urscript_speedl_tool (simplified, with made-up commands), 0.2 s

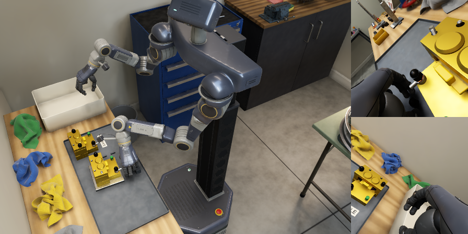R -434 1034 1224, 0 100 0, -88 0 -48, 29, tips 15 25 124, 24 69 125, 6 68 125, -10 40 66, -21 39 59. L -227 1248 891, 0 100 1, -32 0 95, 28, tips 15 -25 124, 23 -68 126, 6 -68 126, -10 -40 66, -22 -39 60. Base. Camera 1272, 0 71 71, 100 0 0

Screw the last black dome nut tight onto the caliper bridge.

right: speedl(in_tool([0.000, 0.000, 0.000, 0.00, 0.00, 0.00]), a=5)
right: rq_move(178)
right: set_thumb([0.000, 0.000, 0.000])
right: set_index([0.000, 0.000, 0.000])
right: set_middle([0.000, 0.000, 0.000])
right: set_ring([0.000, 0.000, 0.000])
right: set_little([0.000, 0.000, 0.000])
left: speedl(in_tool([0.000, 0.000, 0.007, 0.00, 0.00, 0.00]), a=5)
left: rq_move(180)
left: set_thumb([0.000, 0.000, 0.000])
left: set_index([0.000, 0.000, 0.000])
left: set_middle([0.000, 0.000, 0.000])
left: set_ring([0.000, 0.000, 0.000])
left: set_little([0.000, 0.000, 0.000])
set_base([0.000, 0.000, 0.00])
